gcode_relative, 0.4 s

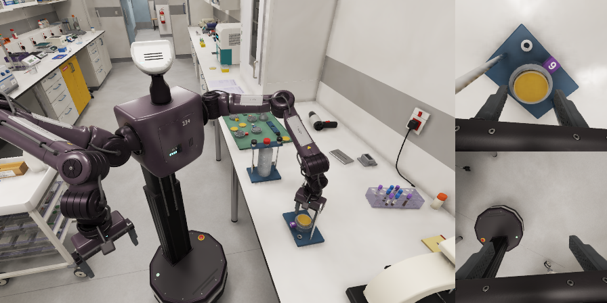R 324 -379 314, 0 0 -100, 0 -100 0, 110. L 572 276 92, 0 0 -100, -100 -10 0, 68. Base. Camera 779 -412 901, -56 58 -59, 73 69 -1

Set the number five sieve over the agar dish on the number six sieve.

T2 G91 G1 X0.5 Y0.1 Z85.4
